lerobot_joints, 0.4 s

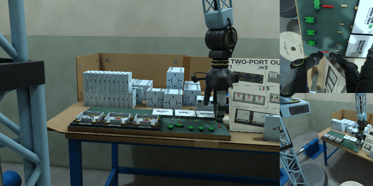R joints 19 75 -3 90 7 13 -48, 671 -256 65, 2 -4 -100, 93 36 1, 17, tips 0 -22 176, 30 125 157, 0 19 178, -30 124 157. Torso joints 798. Base. Camera -257 -421 339, 86 46 -21, 47 -88 1
{"j1.pos": 19.3, "j2.pos": 74.9, "j3.pos": -3.5, "j4.pos": 90.5, "j5.pos": 7.2, "j6.pos": 12.7, "j7.pos": -48.2, "grip.pos": 11, "thumb_x.pos": 0.0, "thumb_y.pos": -21.7, "thumb_z.pos": 175.6, "index_x.pos": 30.3, "index_y.pos": 124.7, "index_z.pos": 156.9, "middle_x.pos": 0.0, "middle_y.pos": 18.8, "middle_z.pos": 178.2, "ring_x.pos": -30.3, "ring_y.pos": 124.3, "ring_z.pos": 157.1, "t1.pos": 798.3, "forward.pos": 0.0, "left.pos": 0.0, "turn_left.pos": 0.0}

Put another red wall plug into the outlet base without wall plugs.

{"j1.pos": 19.5, "j2.pos": 75.6, "j3.pos": -3.4, "j4.pos": 89.9, "j5.pos": 7.1, "j6.pos": 12.6, "j7.pos": -48.3, "grip.pos": 11, "thumb_x.pos": 0.0, "thumb_y.pos": -21.3, "thumb_z.pos": 175.8, "index_x.pos": 30.3, "index_y.pos": 124.0, "index_z.pos": 157.0, "middle_x.pos": 0.0, "middle_y.pos": 19.2, "middle_z.pos": 178.3, "ring_x.pos": -30.3, "ring_y.pos": 124.2, "ring_z.pos": 157.0, "t1.pos": 798.3, "forward.pos": 0.0, "left.pos": 0.0, "turn_left.pos": 0.0}
